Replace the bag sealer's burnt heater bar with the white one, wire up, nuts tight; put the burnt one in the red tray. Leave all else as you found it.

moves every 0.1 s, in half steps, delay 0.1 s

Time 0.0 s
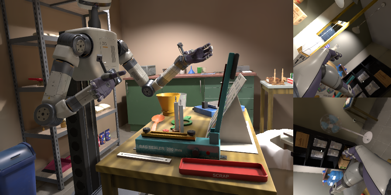C509 R469512420558485420427535441096t515488623i521606624m504606625r487607622l472604602e390550471 L564486511474488404405522523096t515512623i521394624m504394625r487393622l472396602e503543611

hold
B500495500
B500484500
B500468500
B500455499
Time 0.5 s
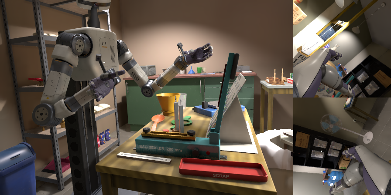C509 R468512417558485420427534441096t515488623i521606624m504606625r487607622l472604602e389550468 L563486509474487404405522522096t515512623i521394624m504394625r487393622l472396602e502543608

B501446499
B501442499
B500444499
B500453499
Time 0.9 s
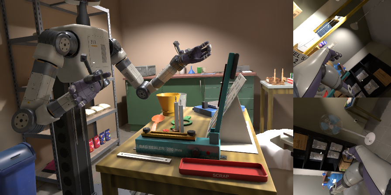C509 R459512394558485420427535441096t515488623i521606624m504606625r487607622l472604602e381550448 L554486485474488404405522523096t515512623i521394624m504394625r487393622l472396602e494543588

B501465500
B501480500
B500494504
B499501517
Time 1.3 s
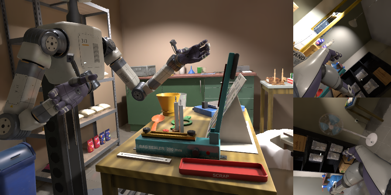C509 R454513381558485420427535441096t515488623i521606624m504606625r487607622l472604602e375550433 L549486472474488404405522523096t515512623i521394624m504394625r487393622l472396602e488543573

B500502536
B501500550
B500500555
B499499552
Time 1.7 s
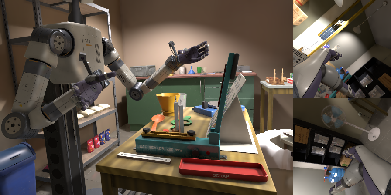C509 R469512389566485427434535433096t515488623i521606624m504606625r487607622l472604602e383550431 L553486490485488402403522512096t515512623i521394624m504394625r487393622l472396602e483543581

B500499538
B500499519
hold
hold
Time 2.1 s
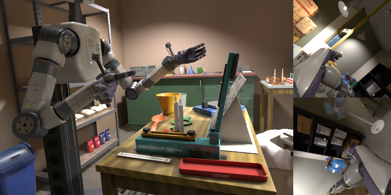C509 R481512396573485433441535427096t515488623i521606624m504606625r487607622l472604602e393550429 L555486505494488401403522503096t515512623i521394624m504394625r487393622l472396602e475543589

hold
hold
hold
hold
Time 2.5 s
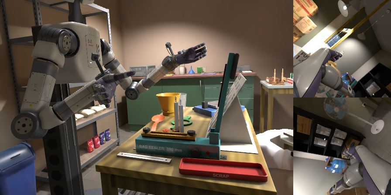C509 R480512395573485433440535428096t515488623i521606624m504606625r487607622l472604602e393550429 L555486504494488401403522503096t515512623i521394624m504394625r487393622l472396602e475543589

hold
hold
Ri501500500r500495501
Rm501500500r500472499l501485506
Ri502500500m502500500r501440477l505454502
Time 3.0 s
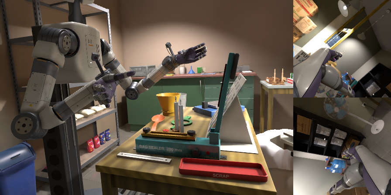C509 R480512395573485433441535428096t515488623i521606624m504606625r487606622l472604602e393550429 L555486504494488401403522503096t515512623i521394624m504394625r487393622l472396602e475543589

Rr502443452l507438477
Rr505469448l506455454
Rr502494470l504484459
Rr500500493l500499479
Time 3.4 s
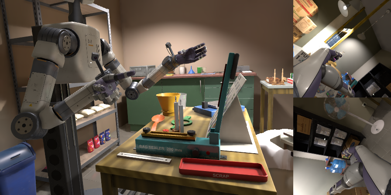C509 R480512395573485433441535428096t515488623i523606624m506606625r490540577l478539581e393550429 L555486504494488401403522503096t515512623i521394624m504394625r487393622l472396602e475543589

Rr500500498l501501494
Rr500500498l501500498
R501496498498498499500
R504490498494496498500e497498498
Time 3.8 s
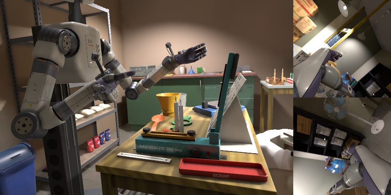C509 R480512395573485433441535428096t515488623i523606624m506606625r490540567l479539560e393550429 L555486504494488401403522503096t515512623i521394624m504394625r487393622l472396602e475543589

R508480496488494499500e495498496
R511472495483492500500e494496495
R515464496478488499500e490494493
R517456497474486499500e487492491
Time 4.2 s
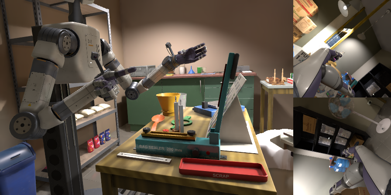C509 R482508395575479437444530423096t515488623i523606624m506606625r490540567l479539560e392550428 L555486504494488401403522503096t515512623i521394624m504394625r487393622l472396602e475543589

R520448500467482498500e484490488
R524444505463480500500e482488487
R527442514459478502500e481488486
R528440523455474505500e479486485
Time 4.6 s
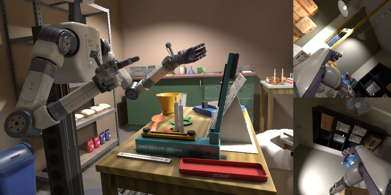C509 R486497395582466453454511412096t515488623i523606624m506606625r490540567l479539560e389548426 L555486504494488401403522503096t515512623i521394624m504394625r487393622l472396602e475543589

R529442531450472508500e476484482
R530446541447470511500e476484482
R531456549445470515500e474482481
R531468557443470518500e475480480
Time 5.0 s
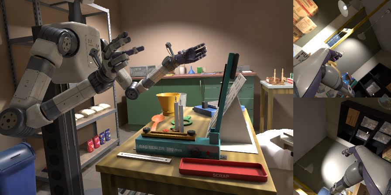C509 R493485403590460484473477407096t515488623i523606624m506606625r490540567l479539560e385545422 L555486504494488401403522503096t515512623i521394624m504394625r487393622l472396602e475543589

R530484564442468522500e475478480
R528500567441468527500e475478480
R525516568441468531500e475476480
R522532562443470535500e478476479
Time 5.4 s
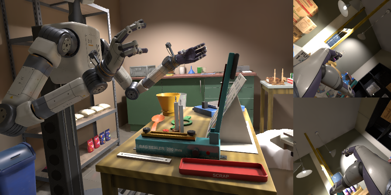C509 R499481417595475519499438422096t515488623i523606624m506606625r490540567l479539560e380541418 L555486504494488401403522503096t515512623i521394624m504394625r487393622l472396602e475543589

R515548558442472540500e478476479
R509560549444474541500e480476480
R502570538448476541500e481476482
R496578526451478544500e484476481
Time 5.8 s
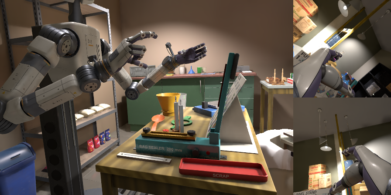C509 R503492430590513541532416456096t515488623i523606624m506606625r490540567l479539560e376536414 L555486504494488401403522503096t515512623i521394624m504394625r487393622l472396602e475543589

R487580515454482543500e484476481
R482580504457484543500e486476482
R476576495461486541500e489480485
R474572489465488539500e491480486
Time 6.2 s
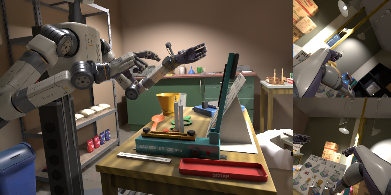C509 R500510434575553541561421490096t515488623i523606624m506606625r490540567l479539560e372531410 L555486504494488401403522503096t515512623i521394624m504394625r487393622l472396602e475543589

R470564483469490537500e492482487
R471552482474494533500e493484490
R472544480477496528500e494486491
R476536482482496522500e496488492
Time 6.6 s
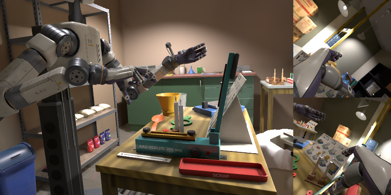C509 R493525430555578530579440512096t515488623i523606624m506606625r490540567l479539560e370527408 L555486504494488401403522503096t515512623i521394624m504394625r487393622l472396602e475542589

R480528483487496518500e497492493
R487518488491498513500e499494494
R492508494494500508500e501496496
R496504499
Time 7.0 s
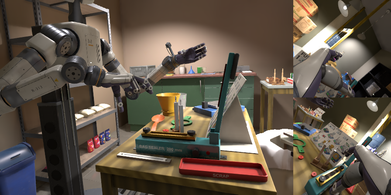C509 R489531426543587523586452519096t515488623i523606624m506606625r490540567l479539560e370526407 L555486504494488401403522503096t515512623i521394624m504394625r487393622l472396602e475543589

hold
hold
R506506505497502508500t500505501i500492501m500494500
R515512511494504515500t500512501i500485501m500488500
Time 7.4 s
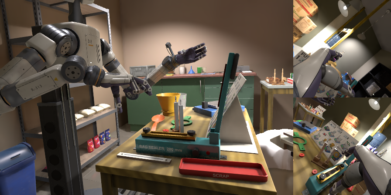C509 R488532426542588521587455520096t515488623i523605624m506606625r490540567l479539560e370525406 L555486504494488401403522503096t515512623i521394624m504394625r487393622l472396602e475543589

R521518515491508523500t500513501i500486500m500488500
R523522519490512527500t500513500i501489500m500488500
R526524521489512529500t500512500i501488500m500488500
R526524521488512531500t500513500i500487500m500488500
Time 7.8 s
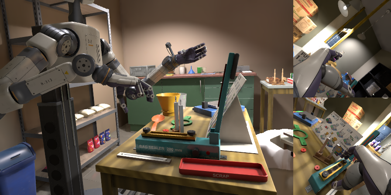C509 R491535429529595514593469517073t515502624i523589625m506592625r490540567l479539560e379524399 L555486504494488401403522503096t515512623i521394624m504394625r487393622l472396602e475543589

R528526520488512531500t500512500i500488500m500488500
R526524519489512529500t500511500i500495500m500488500
R521520515490510525500t500508500i500496500m501495500
R516514512492508519500t500502500m501496500
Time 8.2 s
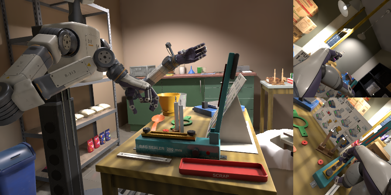C509 R496541433509600504599491510043t515517624i524574625m506576625r490540567l479539560e399523391 L555486504494488401403522503096t515512623i521394624m504394625r487393622l472396602e475543589

R509508509t500499500i500499500m500499500
Rt500506499i500496500m500495499r500500498l500501499
Rt500501500i500499500m500499500r500500499
R500500500500500500500t500508499i499496499m500496499r500500499l500500499
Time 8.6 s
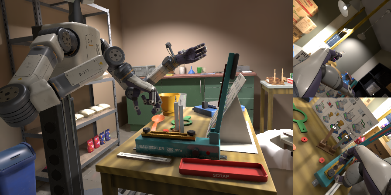C509 R498543434500600500600500507036t515521624i524572625m506572625r490540566l479539560e407524392 L555486504494488401403522503096t515512623i521394624m504394625r487393622l472396602e475543589

R500500500t500499500i500501500m500501500r500500501l500500501
hold
hold
R500504500500508500500i500501500
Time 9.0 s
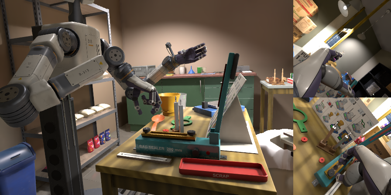C509 R498543434500600500600500507032t515524624i524571625m506571625r490540566l479539560e407524392 L555486504494488401403522503096t515512623i521394624m504394625r487393622l472396602e475543589

R500508500500516500500
R500510500500526500500
R500512500500532500500
R499514502500534500500
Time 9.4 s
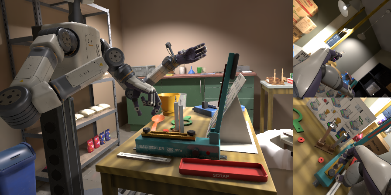C509 R498544434500600500600500496034t515522624i524572625m506572625r490540566l479539560e408527394 L555486504494488401403522503096t515512623i521394624m504394625r487393622l472396602e475543589

R497516500500534500500
R498516499500536500500
R500516500500536500500
R500516500499536502500
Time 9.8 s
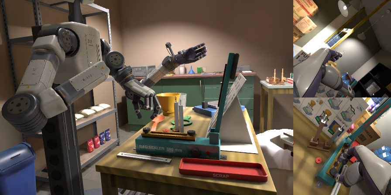C509 R497548434500600500596500471034t515522624i524572625m506572625r490540566l479539560e410533399 L555486504494488401403522503096t515512623i521394624m504394625r487393622l472396602e475543589

R500516500499536502500
R500516500500536500500
R500514500500534500500
R500512500500528500500
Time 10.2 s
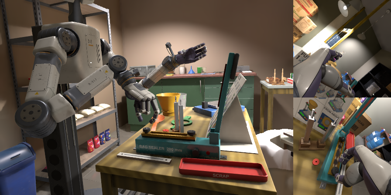C509 R497551434500600500583500445034t515522624i524572625m506572625r490540566l479539560e414540407 L555486504494488401403522503096t515512623i521394624m504394625r487393622l472396602e475543589

R500510500500520500500
R500506500500510500500
R500502500499504502500
hold
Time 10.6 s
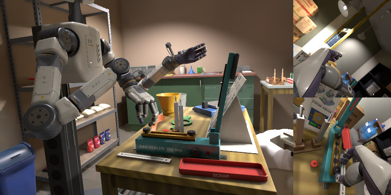C509 R497553434500600501576500435034t515522624i524572625m506572625r490540566l479539560e415542410 L555486504494488401403522503096t515512623i521394624m504394625r487393622l472396602e475543589

hold
R498510499500492500500
R498520496500486500500
R498526496500488500500
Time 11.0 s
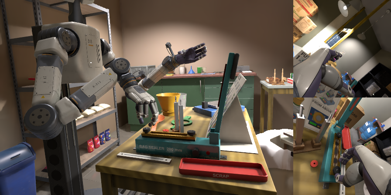C509 R497554434500600500577500436034t515522624i524572625m506572625r490540566l479539560e415542410 L555486504494488401403522503096t515512623i521394624m504394625r487393622l472396602e475543589

R498528499
R500524500
R502518501
R502510501
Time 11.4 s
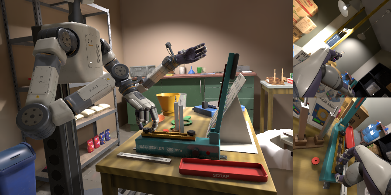C509 R497559434500600500580500440034t515522624i524572625m506572625r490540566l479539560e410541409 L555486504494488401403522503096t515512623i521394624m504394625r487393622l472396602e475543589

hold
Rm500501501
hold
Rt500504500i500496500m500497501
R499500502
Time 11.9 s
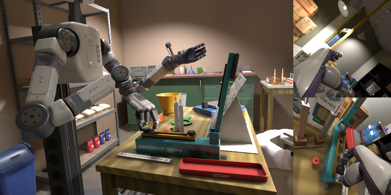C509 R497560434500600500580500440034t515522624i524572625m506571624r490540566l479539560e410541409 L555486504494488401403522503096t515512623i521394624m504394625r487393622l472396602e475543589

R499498502i500495500m500496501
Rt500503500i500495500m500496500
R500498500t500503500i500495500m500495500
Rt500503500i500495500m500495500
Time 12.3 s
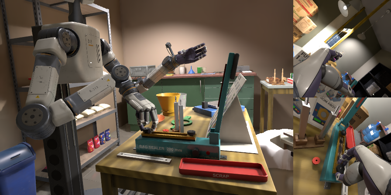C509 R497560434500600500580500440024t515527624i524565625m506567625r490540566l479539560e410541409 L555486504494488401403522503096t515512623i521394624m504394625r487393622l472396602e475543589

Rt500498500i500495500m500501500
Rt499500500i500499500m500499500
Rt501512497i499496498m500494498r500500498l500500499
Rt502522494i498491496m500490496r500500497l501500497
R500500500500494500500t502519495i499491497
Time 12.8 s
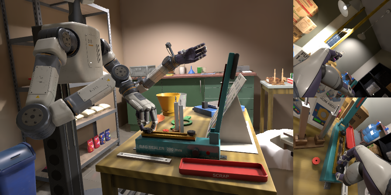C509 R497559434500600500580500440019t515528624i524562625m506563625r490540565l479539559e410541409 L555486504494488401403522503096t515512623i521394624m504394625r487393622l472396602e475543589

R501500498500458500500t502520494i499490497m499490496r500500497l501500497e472460453
R500500497500418500500t502521493r500500497
R498500499501396498500t502523492r500500497l500500498
R500500500501390498500t501526490i498489496m500489495r500500497l500500498
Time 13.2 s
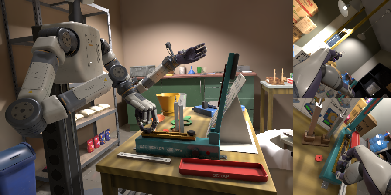C509 R497559434499600500594501465018t516529624i524561625m506562625r490540562l479540556e406534400 L555486504494488401403522503096t515512623i521394624m504394625r487393622l472396602e475542589

R500500500501394498500t501528489i497487495m500487494r500500497l500500498
R501500498503396500500l500501498
R501500498502400501500r499501498l500501498
R502500497501404498500l500501498
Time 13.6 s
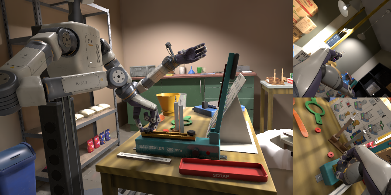C509 R497559434499600500592501540017t516529624i523561625m506563625r491540559l479540553e403512384 L555486504494488401403522503096t515512623i521394624m504394625r487393622l472396602e475542589

R502498497501428498500
R501498498501464498500r500501499l500501499
hold
hold
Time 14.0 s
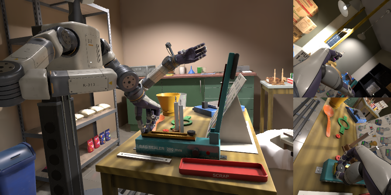C509 R497559434500600500562500579017t517530624i523561625m506562625r490541557l478541552e409508382 L555486504494488401403522503096t515512623i521394624m504394625r487393622l472396602e475542589

Rt499526490m499488495r500501499
Rt499513496i499494498m500494498
R504498498500498500500t500499500i500501500m501500500r500499500
Rt500498500i500502500m500502500r500499501
R501500498500504500500t500496500i500504500m500504500
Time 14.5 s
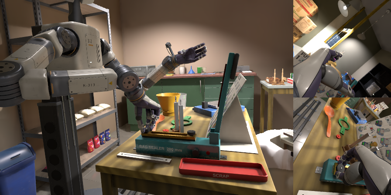C509 R497559434500600500561500579019t517528624i523562625m507563625r490542556l478542551e409508382 L555486504494488401403522503096t515512623i521394624m504394625r487393622l472396602e475542589

R500500500500540500500t499493500i500509500m500508500r500499502l500499502e475514507
R499502502500580500500t498493500i500509500m500507500l501498503e453562535
R499502502500602500500t498497500i500505500r500500506l501497504e448598561
R497500498500604500500r500500504l501499505
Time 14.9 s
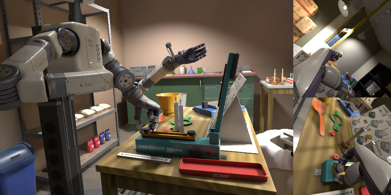C509 R497559434500600500585500552036t516521624i523572625m507571625r490540559l479540554e402519388 L555486504494488401403522503096t515512623i521394624m504394625r487393622l472396602e475543589

R492498497500570500500r500500503
R486500499500530500500r500500502l500500503
R483502513r500500502
R484502526r500500502
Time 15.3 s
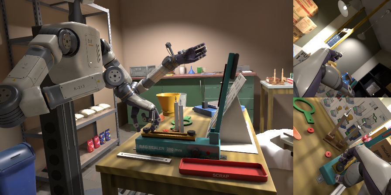C509 R495559434500600501599500514036t515521624i523572625m507572625r490540563l479539558e398525393 L555486504494488401403522503096t515512623i521394624m504394625r487393622l472396602e475543589

R479500529r500500502l500500501
R468500524
R462502505m500494499
R464502484m499492499
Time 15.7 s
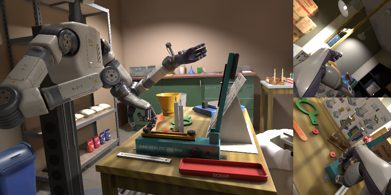C509 R491559439500600500599500514039t515521624i523572625m507578626r490540566l479539560e396526395 L555486504494488401403522503096t515512623i521394624m504394625r487393622l472396602e475543589

R477502466m498492499
R492502453m498492499
R506504447e487478488
R511506454m498502501
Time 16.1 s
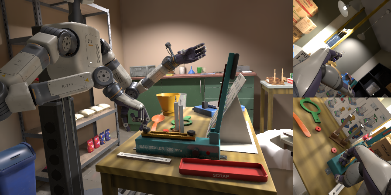C509 R486558434501600500599499515033t515521624i523572625m507566624r490540566l478539560e389519392 L555486504494487401403522503096t515512623i521394624m504394625r487393622l472396602e475543589

R523506465m499503501
R534504477i500507501m500504500
R540504496i501510502
R536504516i502513502
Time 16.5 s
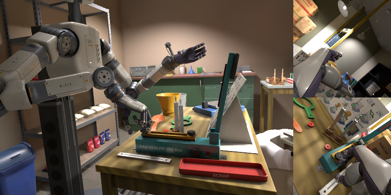C509 R490559427500600500599500514030t515521624i522564623m506570625r490540566l478539560e391518390 L555486504494488401403522503096t515512623i521394624m504394625r487393622l472396602e475543589

R521502532i502511502
R507500545i502508501
R498500543
R492500536i500498500
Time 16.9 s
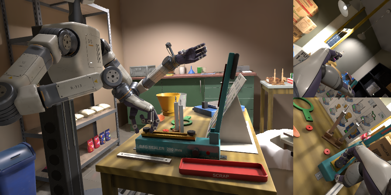C509 R495559432500600500599500514038t515521624i524577626m506572625r490540566l478539560e397523392 L555486504494488401403522503096t515512623i521394624m504394625r487393622l472396602e475543589

R479500529i499495499
R468500521i499495499m501497500
R463500503i500497500
R464502484m500492499
